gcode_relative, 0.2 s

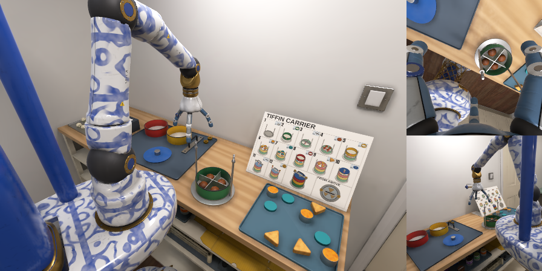R 412 151 248, 0 0 -100, 29 -96 0, 142, tips 0 -90 143, 78 44 142, -78 45 142. Base. Camera -23 -465 648, 55 68 -50, 78 -63 0

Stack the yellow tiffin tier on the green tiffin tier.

M100 (base) -10.6 35.9 0.0
